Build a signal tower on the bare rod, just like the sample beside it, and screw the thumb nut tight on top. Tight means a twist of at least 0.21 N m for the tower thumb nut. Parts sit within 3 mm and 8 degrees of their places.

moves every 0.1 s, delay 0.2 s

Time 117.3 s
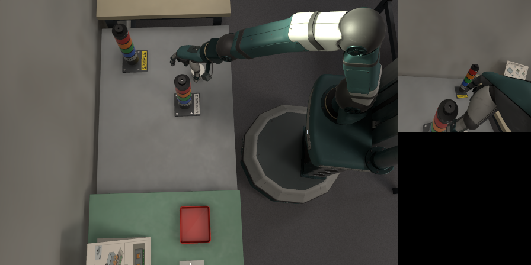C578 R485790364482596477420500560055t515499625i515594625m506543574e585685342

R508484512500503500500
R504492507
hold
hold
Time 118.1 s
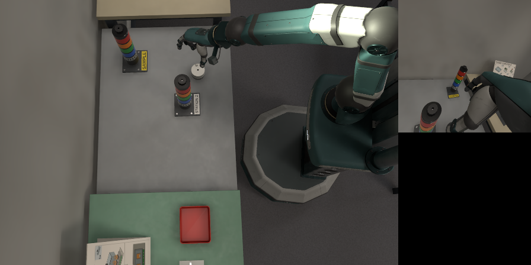C578 R490779371481596479424499565055t515499625i515594625m506543574e594682341

hold
hold
hold
hold
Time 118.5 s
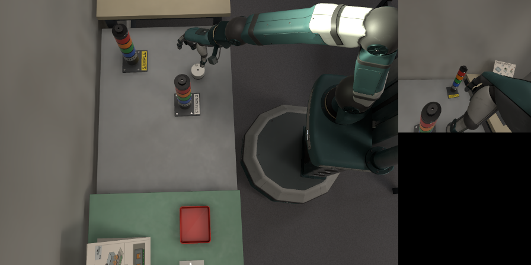C578 R490779371481596479424499565055t515499625i515594625m506543574e594682341

hold
hold
hold
hold
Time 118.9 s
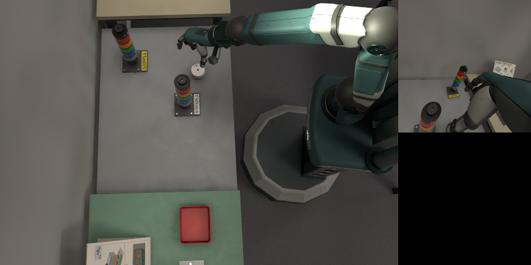C578 R490779371481596479424499565055t515499625i515594625m506543574e594682341

done
